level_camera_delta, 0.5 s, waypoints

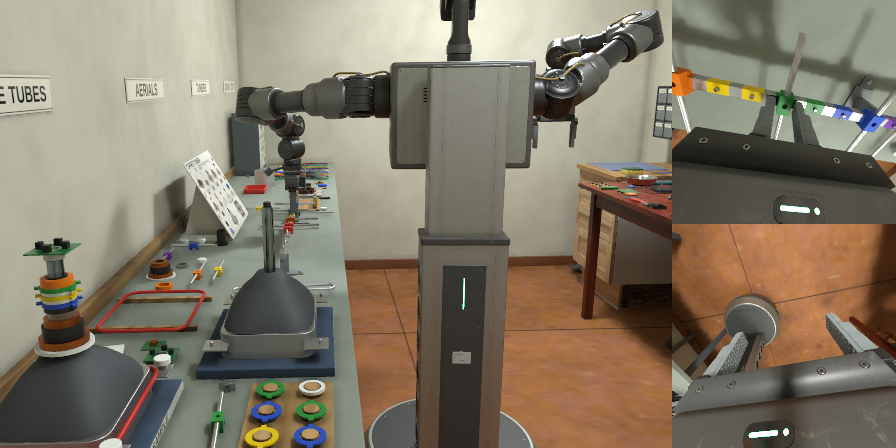R 701 203 1945, 1 100 0, 100 -1 5, 110. L -156 425 2058, 0 100 0, -2 0 100, 25. Base. Camera 516, 0 23 97, 100 2 0

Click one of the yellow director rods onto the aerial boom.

R500500500 L485460461500515500500 B500500500
